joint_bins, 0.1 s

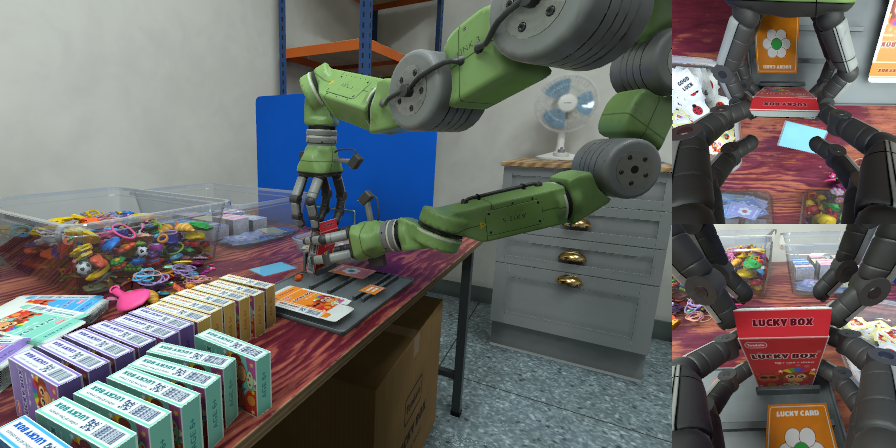R joints -35 -24 30 71 87 40 -9, 546 -46 58, 97 -1 -26, -1 -100 0, 59, tips 18 -37 146, 18 37 146, -18 38 146, -18 -37 146. L joints -28 20 38 45 43 -126 -19, 556 -47 112, 4 0 -100, 1 100 0, 56, tips 18 36 147, 18 -36 147, -18 -33 147, -18 34 147. Torso joints 661. Base. Camera 98 622 269, 52 -83 -20, -85 -53 1

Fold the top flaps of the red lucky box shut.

128 128 128 128 128 128 128 89 128 128 128 128 128 128 128 128 128 128 128 128 127 123 130 133 126 129 128 109 128 128 128 128 128 128 128 128 128 128 128 128 128 128 128 128
